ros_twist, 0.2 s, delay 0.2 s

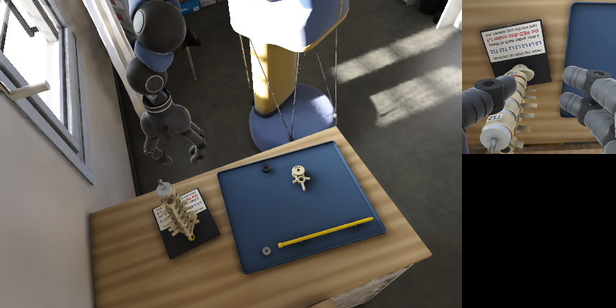R 275 -946 289, 2 -2 -100, 59 81 -1, 46, tips 0 -35 177, 15 34 178, -15 34 178. Base. Camera 741 -1154 935, -46 37 -81, 74 66 -11

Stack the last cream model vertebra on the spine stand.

twist: {linear: {x: 0.130, y: 0.214, z: -0.155}, angular: {x: 0.01, y: 0.03, z: -0.05}}
gripper: {position: 0.046}
thumb: {thumb_x: 0.000, thumb_y: 0.000, thumb_z: 0.000}
index: {index_x: 0.000, index_y: 0.000, index_z: 0.000}
middle: {middle_x: 0.000, middle_y: 0.000, middle_z: 0.000}
cmd_vel: {linear: {x: 0.000, y: 0.000}, angular: {z: 0.00}}
